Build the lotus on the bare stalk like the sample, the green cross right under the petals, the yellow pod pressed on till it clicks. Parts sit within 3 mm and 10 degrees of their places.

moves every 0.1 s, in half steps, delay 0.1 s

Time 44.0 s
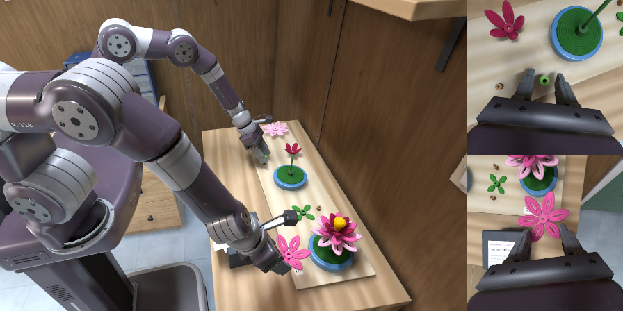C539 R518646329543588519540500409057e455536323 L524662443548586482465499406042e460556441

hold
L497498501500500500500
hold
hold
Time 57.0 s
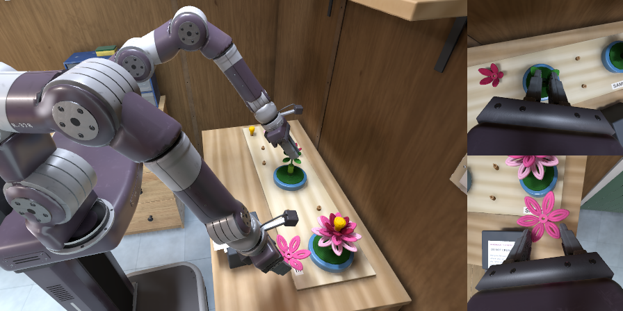C539 R518646329543588519540500408057e455536323 L546643419555582486475500403018e471541425

L496536500
L496522500500500500513
L496510500
hold
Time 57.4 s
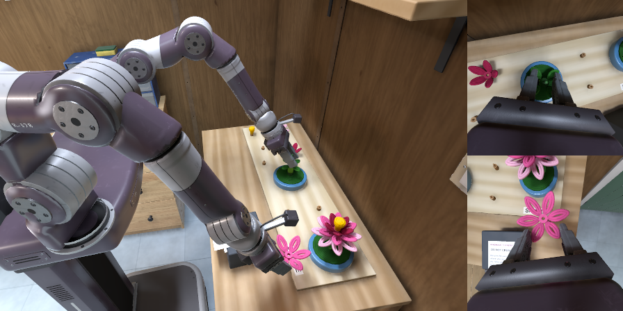C539 R518646329543588519540500409057e454536323 L546649420555582486475500403031e473546425

L498500499
hold
hold
hold
L485490504
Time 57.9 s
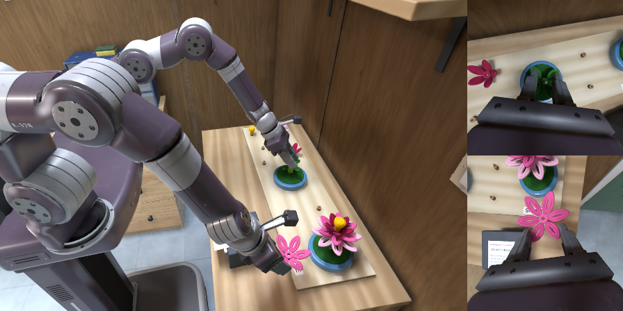C539 R518646329543588519540500408057e455536323 L546649419555582486475500403031e473546425

L474482511
L460478533500498500500
L454480556499496502500
L457488580498494504500
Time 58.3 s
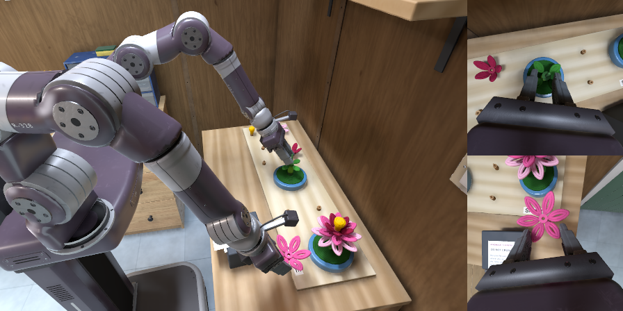C539 R518646329543588519540500409057e455536323 L540645424555582486476500403031e469540429

L464496595500492504540
L469502602502490505540
L473506604502486505540
L477508603501484507500
